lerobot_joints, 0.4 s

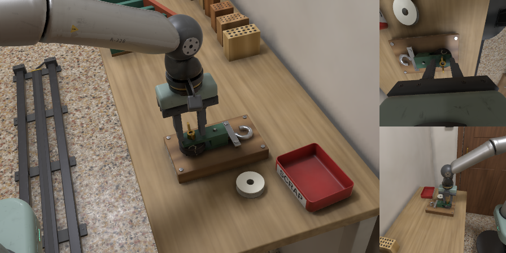R joints -13 17 0 102 0 61 103, 510 109 922, 0 0 -100, -100 0 0, 36. Torso joints 384. Camera 360 -542 1552, 16 72 -68, 95 -29 -8
{"j1.pos": -13.3, "j2.pos": 17.2, "j3.pos": -0.2, "j4.pos": 101.6, "j5.pos": -0.1, "j6.pos": 61.1, "j7.pos": 103.0, "grip.pos": 32, "t1.pos": 384.1}

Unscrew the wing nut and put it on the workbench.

{"j1.pos": -13.3, "j2.pos": 17.2, "j3.pos": -0.2, "j4.pos": 101.7, "j5.pos": -0.1, "j6.pos": 61.1, "j7.pos": 103.0, "grip.pos": 0, "t1.pos": 384.1}
